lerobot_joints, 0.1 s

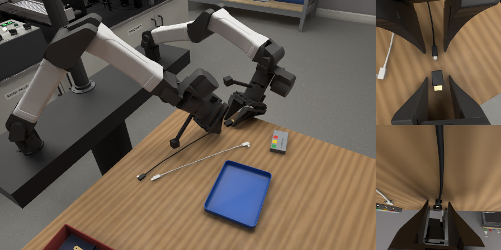R joints 37 44 92 1 72 -18, 477 61 813, 33 64 -69, -89 46 0, 36. L joints 8 72 39 81 61 68, 505 121 814, -24 -45 -86, -89 46 0, 39. Camera 778 -531 1413, -42 62 -66, 85 52 -6
{"right_j1.pos": 36.7, "right_j2.pos": 43.8, "right_j3.pos": 91.9, "right_j4.pos": 1.2, "right_j5.pos": 71.5, "right_j6.pos": -18.4, "right_grip.pos": 48, "left_j1.pos": 7.7, "left_j2.pos": 72.1, "left_j3.pos": 38.6, "left_j4.pos": 80.7, "left_j5.pos": 61.4, "left_j6.pos": 67.6, "left_grip.pos": 51}

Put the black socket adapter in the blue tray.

{"right_j1.pos": 37.0, "right_j2.pos": 44.2, "right_j3.pos": 88.9, "right_j4.pos": 3.6, "right_j5.pos": 71.9, "right_j6.pos": -17.9, "right_grip.pos": 52, "left_j1.pos": 7.5, "left_j2.pos": 70.6, "left_j3.pos": 40.5, "left_j4.pos": 80.1, "left_j5.pos": 61.5, "left_j6.pos": 67.4, "left_grip.pos": 55}
